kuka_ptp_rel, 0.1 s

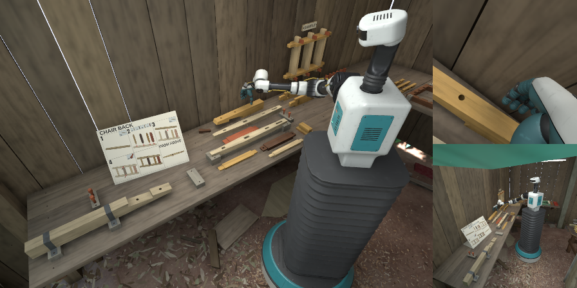R joints 4 58 86 31 -65 50, 432 -629 147, 0 1 -100, 68 -73 -1, 72, tips 15 3 125, 21 90 126, 4 90 125, -12 91 122, -28 92 108. Torso joints 408. Base. Camera 371 816 1019, 15 -74 -65, -99 -15 -6

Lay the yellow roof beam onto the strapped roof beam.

PTP_REL {A1 2.29, A2 -2.03, A3 -2.92, A4 -1.29, A5 0.78, A6 -2.41}
GRIP(72.0)
